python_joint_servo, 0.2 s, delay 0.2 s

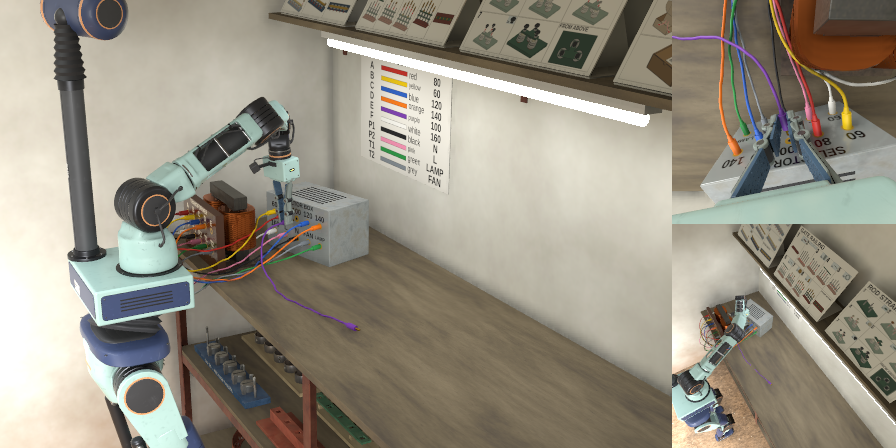R joints -11 64 56 67 -55 71 49, 545 389 129, 7 1 -100, -27 96 -1, 12. Torso joints 423. Base. Camera -510 -1988 966, 43 84 -31, 89 -46 -1
arm.servo_j([-0.190, 1.120, 0.986, 1.163, -0.957, 1.242, 0.858])
arm.gripper.move(0.012)
torso.move(0.423)
base.move(0.000, 0.000, 0.000)

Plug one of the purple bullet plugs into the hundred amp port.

arm.servo_j([-0.202, 1.126, 0.979, 1.135, -0.961, 1.250, 0.847])
arm.gripper.move(0.000)
